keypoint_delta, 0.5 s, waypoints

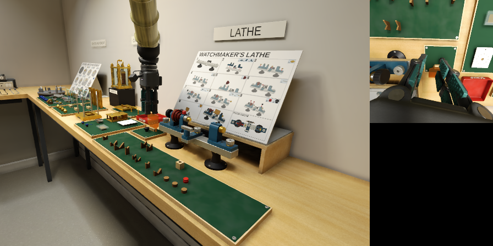R -138 194 834, 0 100 -1, -48 1 88, 32. Base. Camera 305, 1 29 96, 100 -3 0

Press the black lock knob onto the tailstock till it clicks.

R469564526512500509490500493 B500500500
